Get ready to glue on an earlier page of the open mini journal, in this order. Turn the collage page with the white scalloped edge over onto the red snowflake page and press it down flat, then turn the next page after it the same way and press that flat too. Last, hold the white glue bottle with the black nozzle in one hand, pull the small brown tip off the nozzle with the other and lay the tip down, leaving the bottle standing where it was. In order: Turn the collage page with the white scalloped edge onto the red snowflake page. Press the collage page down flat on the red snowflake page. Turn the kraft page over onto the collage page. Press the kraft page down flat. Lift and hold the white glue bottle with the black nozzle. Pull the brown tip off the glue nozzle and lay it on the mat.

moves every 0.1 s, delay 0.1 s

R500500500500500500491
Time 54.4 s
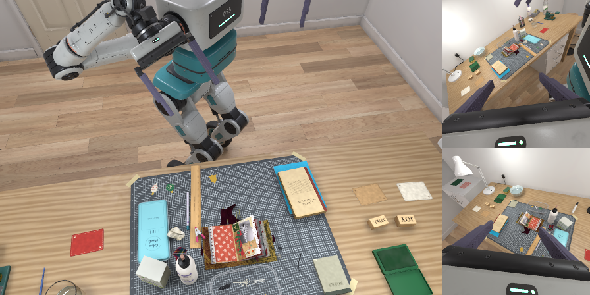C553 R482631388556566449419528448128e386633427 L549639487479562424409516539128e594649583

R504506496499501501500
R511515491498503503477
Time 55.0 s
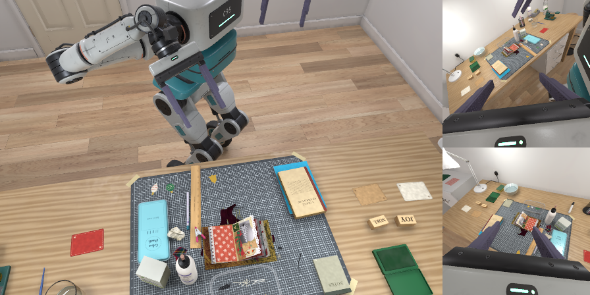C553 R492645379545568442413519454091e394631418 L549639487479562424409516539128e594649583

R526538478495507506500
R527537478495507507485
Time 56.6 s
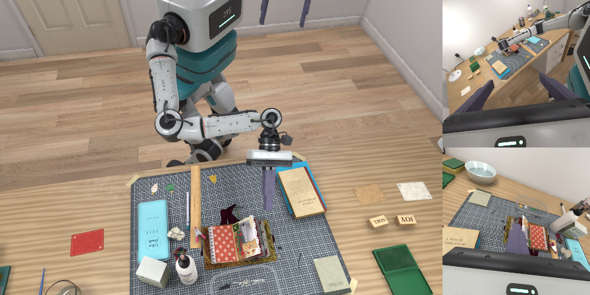C553 R534704345496559419403477488000e461671400 L549639487479562424409516539128e594649583

hold
R500500500500500500500
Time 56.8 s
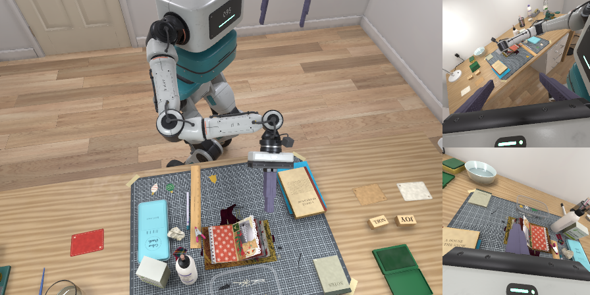C553 R534704345497559419403477488000e461671400 L549639487479562424409516539128e594649583

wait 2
R498501498
R493511488
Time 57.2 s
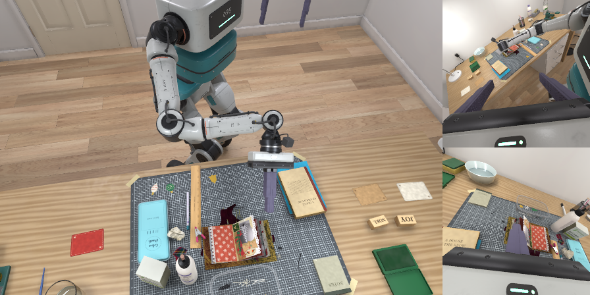C553 R534704345497559419403477488000e461671400 L549639487479562424409516539128e594649583

R488522477
R488526473500500499500
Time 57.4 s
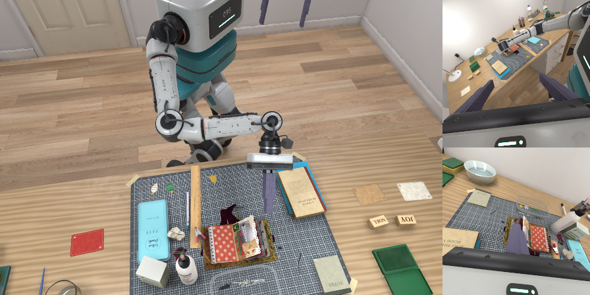C553 R532708342496559419403477488000e459672400 L549639487479562424409516539128e594649583

R491522476500500498500
R492515483
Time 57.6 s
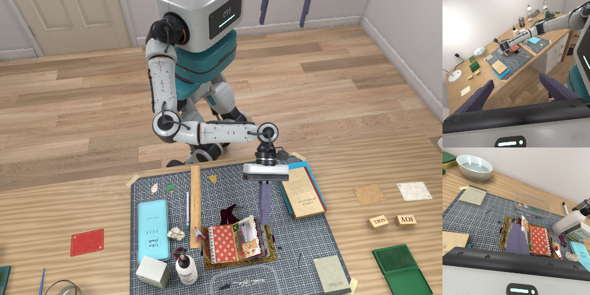C553 R530713336497559419403478488000e457673400 L549639487479562424409516539128e594649583

R492507490
R491501495
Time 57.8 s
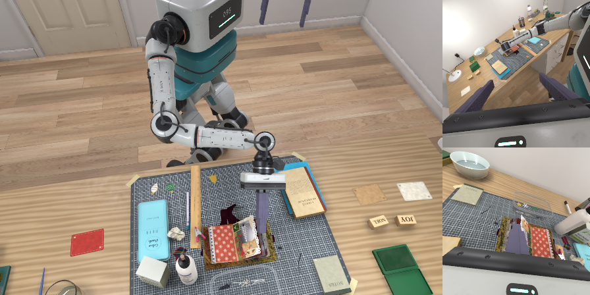C553 R528716333497559419403479488000e456673400 L549639487479562424409516539128e594649583

R489498498
R487493499
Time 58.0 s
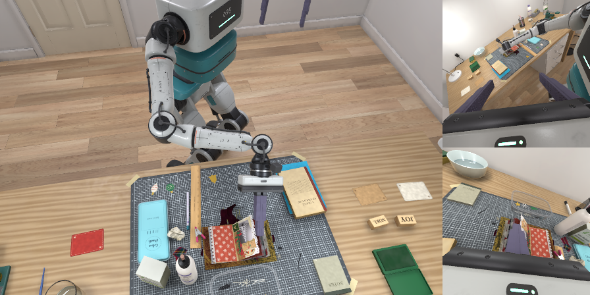C553 R526716332497559419403479488000e453672400 L549639487479562424409516539128e594649583

R485488498
R479486497500500499500
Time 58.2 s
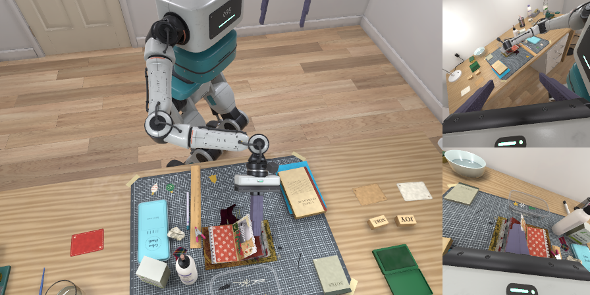C553 R523714332497559419403479488000e450671399 L549639487479562424409516539128e594649583

R474489497501500498500
R471495496501500498500
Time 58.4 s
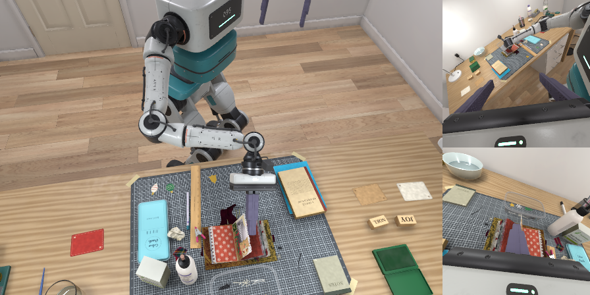C553 R518711331498559419403480488000e443669399 L549639487479562424409516539128e594649583

R470502496500500498500
R472509496500501498500
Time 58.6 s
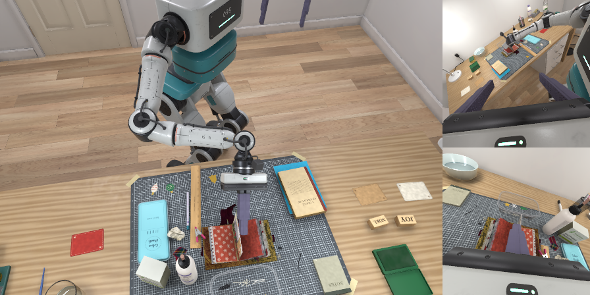C553 R511710330499559419402482488000e436666399 L549639487479562424409516539128e594649583

R475515497501501498500
R482519498501500498500
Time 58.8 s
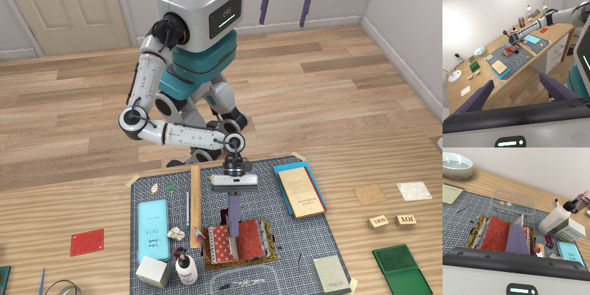C553 R505713329500559419402483488000e431665399 L549639487479562424409516539128e594649583

R489522499500500498500
R499521500500500498500
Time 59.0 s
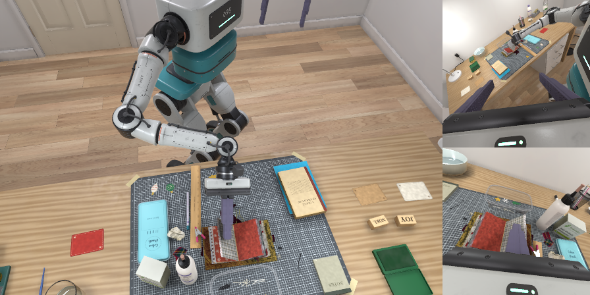C553 R502717329501560420402485488000e429665400 L549639487479562424409516539128e594649583

R506518500
R509513501500500499500
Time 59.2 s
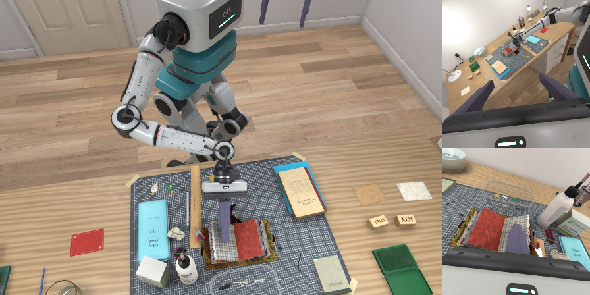C553 R502721329502559420402486488000e430667400 L549639487479562424409516539128e594649583

R508509502
R506506501
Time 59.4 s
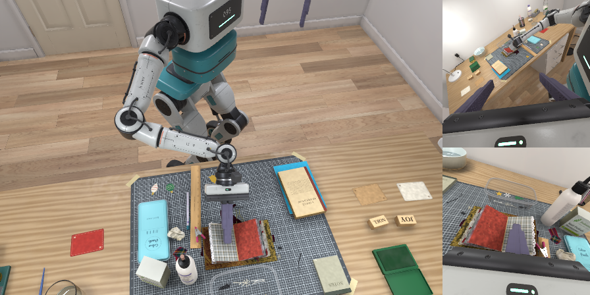C553 R504724329502560420402487488000e432669400 L549639487479562424409516539128e594649583

R504505500
R501504500
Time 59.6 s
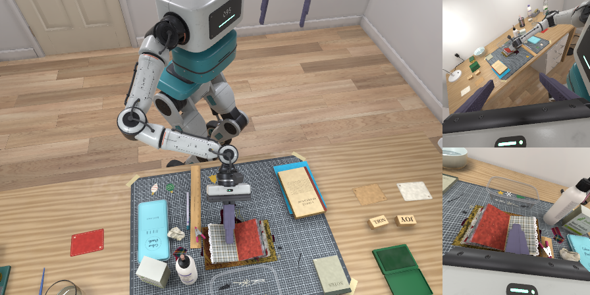C553 R505725329502559420402487488000e433670401 L549639487479562424409516539128e594649583

R500502500
hold
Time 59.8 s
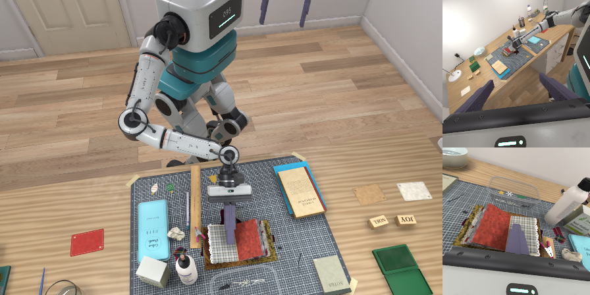C553 R505726329502559419402487488000e433670401 L549639487479562424409516539128e594649583

hold
R501497501
R504490502500500502500
